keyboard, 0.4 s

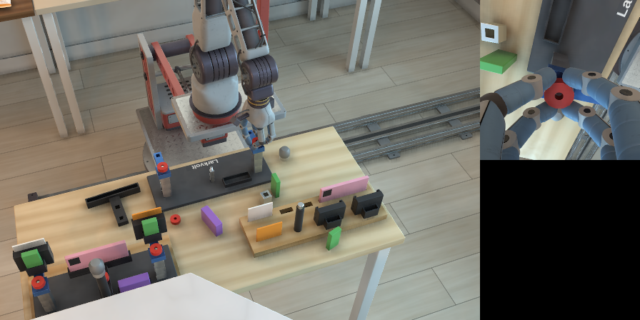R 49 1172 1142, 0 100 1, -62 -1 78, 5, tips 19 -11 146, 18 11 147, -18 9 147, -18 -11 146. Base. Camera 1311, 0 74 67, 100 0 0

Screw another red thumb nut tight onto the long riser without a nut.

> q40 z17 thumb -1 -8 0 index 0 6 0 middle 0 10 0 ring 0 -8 0
